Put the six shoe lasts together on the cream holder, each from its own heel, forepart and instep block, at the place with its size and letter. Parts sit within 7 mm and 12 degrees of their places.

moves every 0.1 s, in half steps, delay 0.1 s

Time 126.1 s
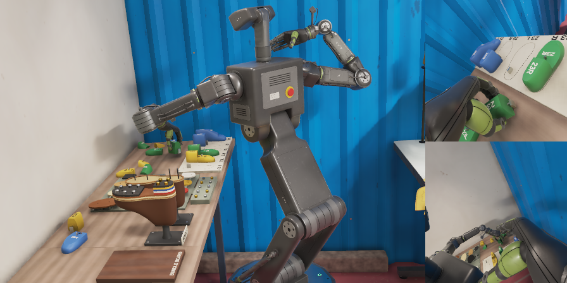C516 R572550781434539436428490569096t515488623i521606624m504606625r487607622l472604602e661599788 L441661787500600499445499417035t515478624i524428626m507428625r490458556l479459551e424603695

L577488525501464498500
L569490519500464500500
L564492519500464500500
L563492518501464498500
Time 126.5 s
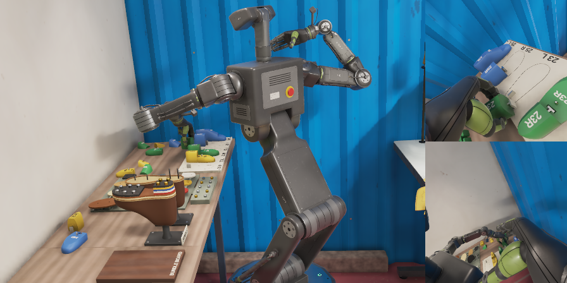C516 R572550781434539436428490569096t515488623i521606624m504606625r487607622l472604602e661599788 L457659792500600499468499405035t515478624i524428626m507428625r490457556l478458551e424603698

L555492516501468498500
L541494512500474500500
L521496506500486500500
hold
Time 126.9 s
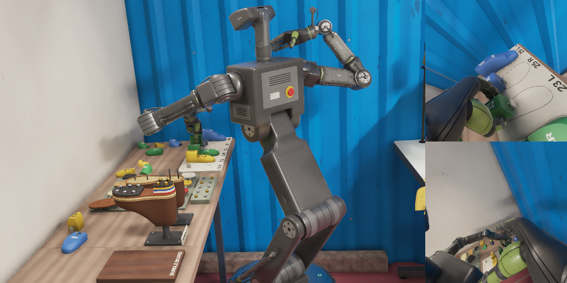C516 R572550781434539436428490569096t515488623i521606624m504606625r487607622l472604602e661599788 L468658795501600499489499401035t515478624i524428626m507428625r490457556l478458551e426608705

hold
hold
Lt504472491
hold
L498498499
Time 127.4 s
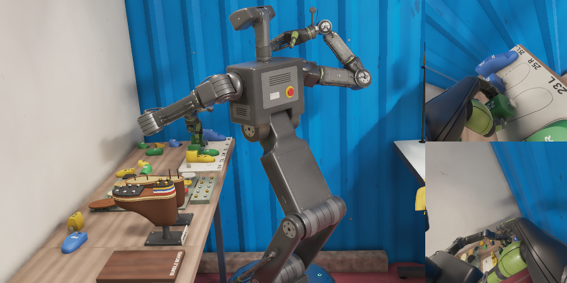C516 R572550781434539436428490569096t515488623i521606624m504606625r487607622l472604602e661599788 L468658796501600499489499401035t515478624i524428626m507428625r490457556l478458551e426609706

hold
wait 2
L498502499502498501500
L498506499
L498508499
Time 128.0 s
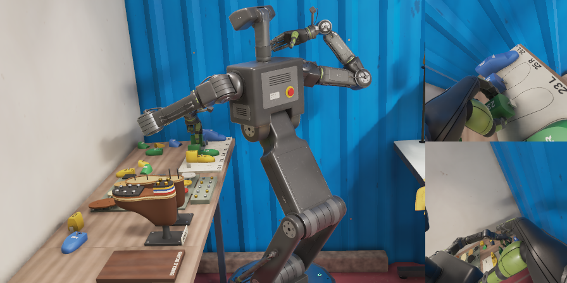C516 R572550781434539436428490569096t515488623i521606624m504606625r487607622l472604602e661599788 L468658796501600499490499401035t516478624i524428626m507429625r490457556l478458551e426609706

L498508499502500501500
L500510500
L498510499m499513496
L499510497
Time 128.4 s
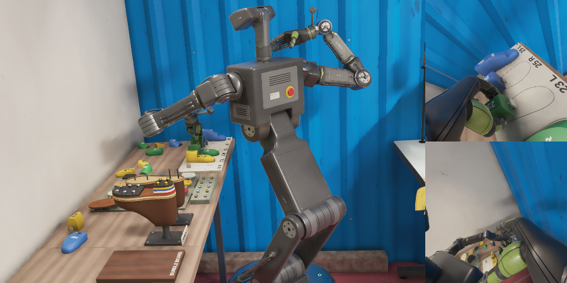C516 R572550781434539436428490569096t515488623i521606624m504606625r487607622l472604602e661599788 L467660796500600500490500400035t516478624i524428626m507429625r490457556l478458551e427610705

L499510497
L500510500
L500510500
L499508497
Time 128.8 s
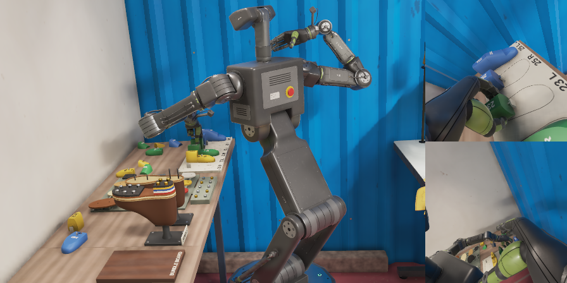C516 R572550781434539436428490569096t515488623i521606624m504606625r487607622l472604602e661599788 L467663796500600500490500400035t516478624i524428626m507428625r490457556l478458551e427611705

L499506497
hold
hold
Lt503475492i498515496m499512496
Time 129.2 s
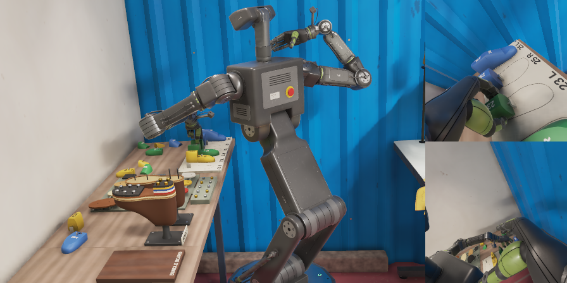C516 R572550781434539436428490569096t515488623i521606624m504606625r487607622l472604602e661599788 L467664796500600500490500401035t516478624i524428626m507428625r490457556l478458551e427612705

Lt501488498i499507499m499506499
L498500499t500501500i500499500m500499500
Lt500502500i500497500m500497500
Lt500504500i500495500m501495500
Lt500512500i500488500m500487500r500501502l500501501
Lt499513500m500489500r500502506l501502505
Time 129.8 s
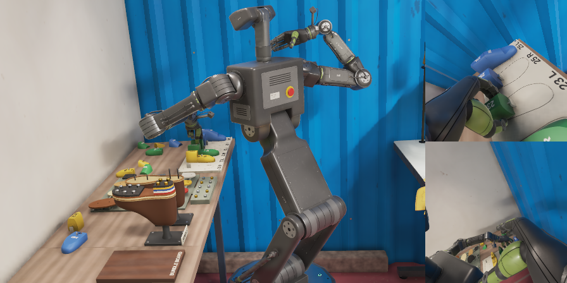C516 R572550781434539436428490569096t515488623i521606624m504606625r487607622l472604602e661599788 L467665796500600500490500401043t516481624i524423626m507424625r490457556l478458551e427612705

Lt499509500r500502504l500501504
Li500498500r500503504l501501506
Lr500502504
Lt500499500i499501500l501501504
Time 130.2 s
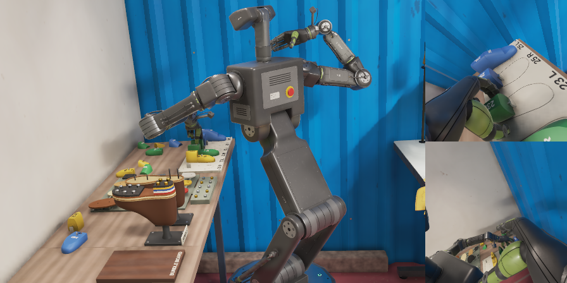C516 R572550781434539436428490569096t515488623i521606624m504606625r487607622l472604602e661599788 L467665796500600500490500401063t515493624i524414626m507415625r490460561l478460556e427612705

Ll500500502
L499496497r500500502
L489486499
L476474503500498500500r500499501
